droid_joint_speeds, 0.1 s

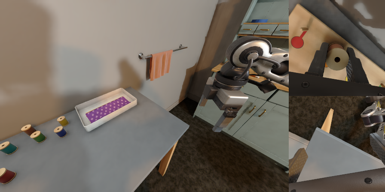R joints 83 70 -63 127 -80 107 -19, 330 -275 162, 0 0 -100, -97 23 0, 108. L joints 103 101 -106 59 -96 71 23, 243 775 53, 13 24 -96, 89 -45 1, 30. Torso joints 335. Base. Camera 126 -12 422, 79 -11 -60, -14 -99 0

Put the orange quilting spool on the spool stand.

[0.00, 0.00, 0.00, 0.00, 0.00, 0.00, 0.00, 0.02, -0.02, 0.00, -0.04, 0.00, 0.03, -0.05, 0.01, 0.77, 0.000, 0.000, 0.000, 0.00]
